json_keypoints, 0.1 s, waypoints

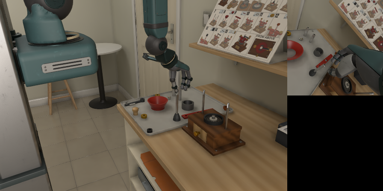R 507 54 160, 6 0 -100, 99 9 6, 23, tips 15 28 124, 24 66 125, 6 67 125. Base. Camera -37 -667 525, 42 81 -40, 88 -48 -4
{"arm": {"points": [499.6, 53.6, 280.0, 485.4, 52.1, 158.9, 528.4, 56.0, 161.6], "thumb": [15.5, 28.0, 124.2], "index": [23.9, 65.8, 125.4], "middle": [6.2, 66.8, 125.2]}, "base": [0.0, 0.0, 0.000]}

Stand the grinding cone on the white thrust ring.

{"arm": {"points": [499.8, 60.0, 280.1, 486.0, 58.8, 159.1, 527.4, 62.7, 161.5], "thumb": [15.5, 27.0, 124.2], "index": [23.9, 64.8, 125.5], "middle": [6.2, 65.8, 125.2]}, "base": [-0.1, 0.0, -0.001]}
